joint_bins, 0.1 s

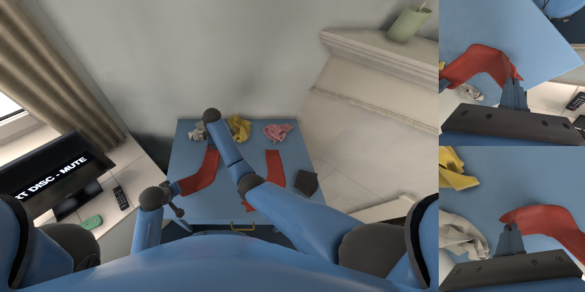R joints -27 33 72 0 -105 -63, 570 31 273, 1 0 -100, -100 0 -1, 4. L joints -4 -30 141 3 -85 34, 338 186 274, 43 -8 -90, -43 86 -29, 2. Torso joints 671. Base. Head 0 56. Camera 101 0 979, 56 0 -83, 0 -100 0

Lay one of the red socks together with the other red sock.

129 128 131 128 125 127 14 127 122 131 129 142 128 0 128 128 128 128 128 128
